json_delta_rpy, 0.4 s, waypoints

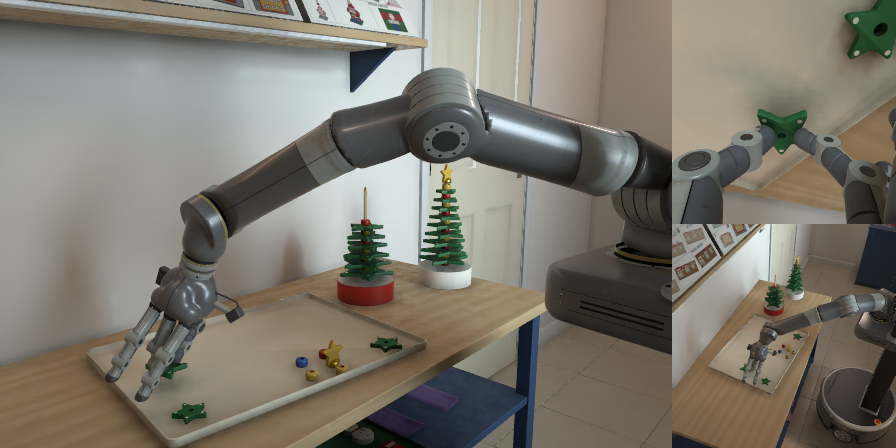R 603 593 62, 32 20 -93, -53 85 0, 17, tips 0 -21 176, 30 105 171, 0 20 179, -30 106 171. Base. Camera -318 916 482, 78 -59 -20, -60 -80 -1

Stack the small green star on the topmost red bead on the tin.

{"arm": {"position": {"x": 15.5, "y": -58.8, "z": 63.3}, "rotation": {"roll": -0.3, "pitch": 0.0, "yaw": -2.0}, "grip": 0.02, "thumb": {"thumb_x": 0.0, "thumb_y": 20.6, "thumb_z": -9.5}, "index": {"index_x": 0.0, "index_y": -6.9, "index_z": 3.5}, "middle": {"middle_x": 0.0, "middle_y": -32.3, "middle_z": -15.9}, "ring": {"ring_x": 0.0, "ring_y": -8.4, "ring_z": 4.2}}, "base": {"forward": 0.1, "left": 0.0, "turn_left": 0.0}}
